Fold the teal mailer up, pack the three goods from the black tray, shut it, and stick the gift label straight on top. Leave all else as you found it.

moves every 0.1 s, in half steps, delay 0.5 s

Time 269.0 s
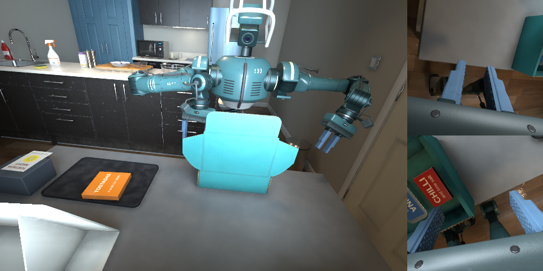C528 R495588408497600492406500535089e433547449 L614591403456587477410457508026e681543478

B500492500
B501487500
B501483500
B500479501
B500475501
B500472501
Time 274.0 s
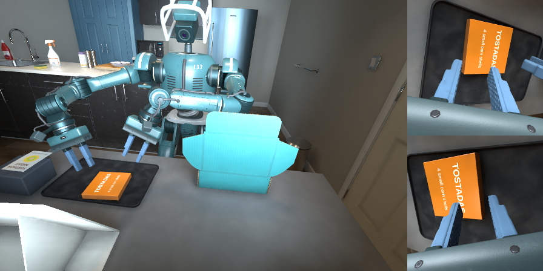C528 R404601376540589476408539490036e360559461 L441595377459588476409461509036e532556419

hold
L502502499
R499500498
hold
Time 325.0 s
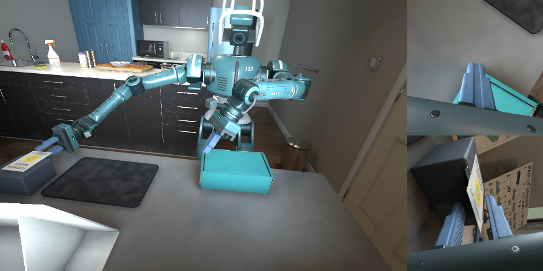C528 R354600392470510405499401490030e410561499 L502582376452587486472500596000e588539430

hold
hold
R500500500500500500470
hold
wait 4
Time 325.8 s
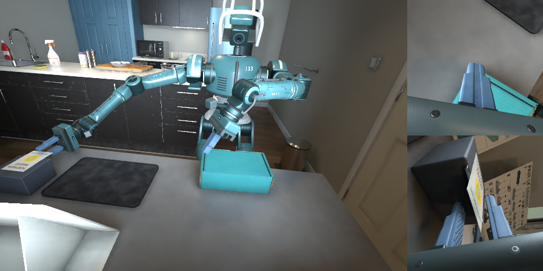C528 R354600393469510405499401490030e410561499 L502582376452587486472500596000e588539430

hold
hold
R500498500e497490500
R500472503498500501500e493478511
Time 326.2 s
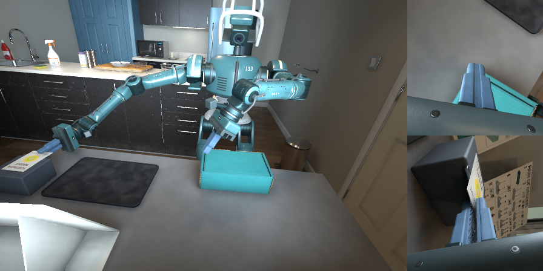C528 R354600393469510405499401490003e410561499 L502582376452587486472500596000e588539430

R502442506491500502500
R507428509488500501500
R526432508490498500500
R558446506493498501500
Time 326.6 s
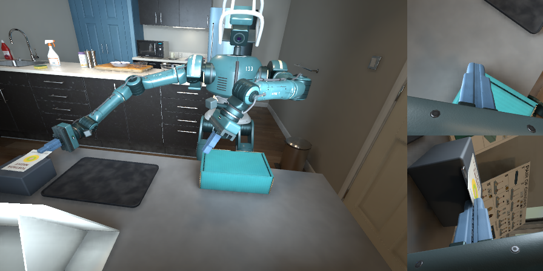C528 R354599393469509405499400491000e410561499 L502582376452587486472500596000e588539430

R586466506494498502500
R605484504
R611494502
R614498503500498500500
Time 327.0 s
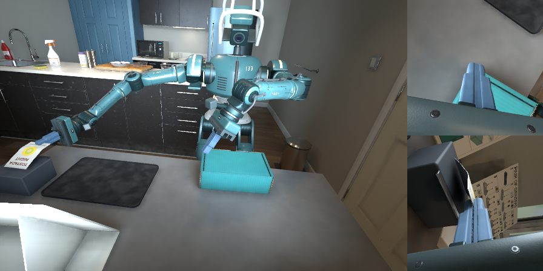C528 R354589394469504405499400496000e408556504 L502582376452587486472500596000e588539430

R614500503
R614500503
R611500502498498501500
R614498503
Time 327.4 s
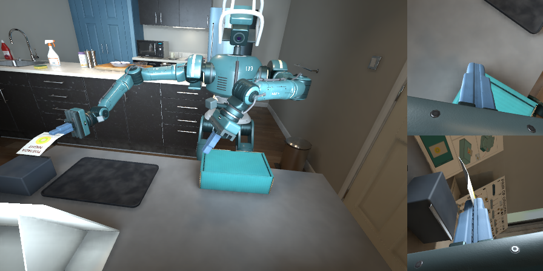C528 R371581395470500405500400500000e406550513 L502582376452587486472500596000e588539430

R612498504
R611498502499498498500
R612498501
R612498501498498501500e507530457
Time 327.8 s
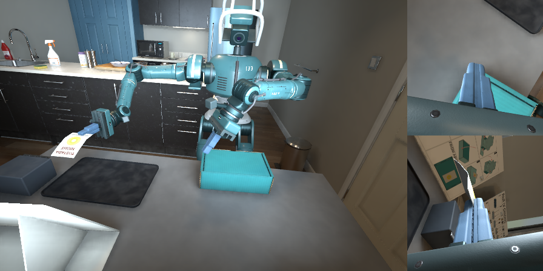C528 R395581396470500405500400500000e406548516 L502582376452587486472500596000e588539430

R614498503e511534449
R614498503e516542442
R612500504e522548437
R611498502499498498500
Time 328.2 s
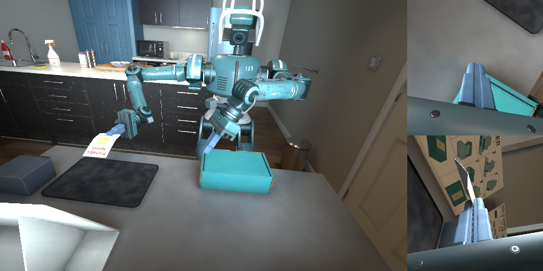C528 R419581398470500405500400500000e406551513 L502582376452587486472500596000e588539430

R614498503
R609500504e545534412
R612500504e554512394
R611496502498498501500e565496388
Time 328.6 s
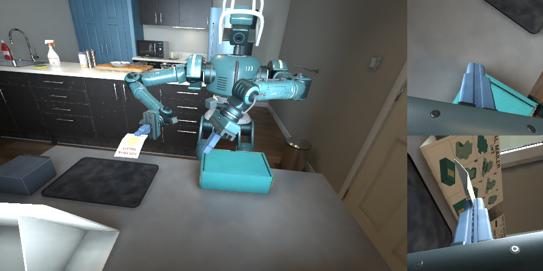C528 R444581399471500404500400500000e409559502 L502582376452587486472500596000e588539430

R594498503e564498410
R551498501e539500452
hold
R498502501
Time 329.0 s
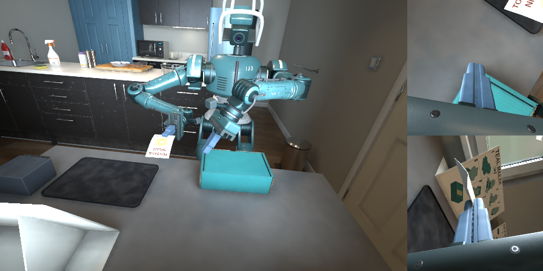C528 R468581400472501404499400500000e417569486 L502582376452587486472500596000e588539430

hold
B500501500
B499505500
B498511500
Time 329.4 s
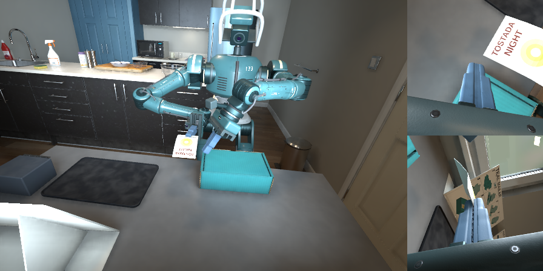C528 R486581400472500404500400500000e429569468 L502582376452587486472500596000e588539430

B497517499
B496522499
B495527499
B495531499
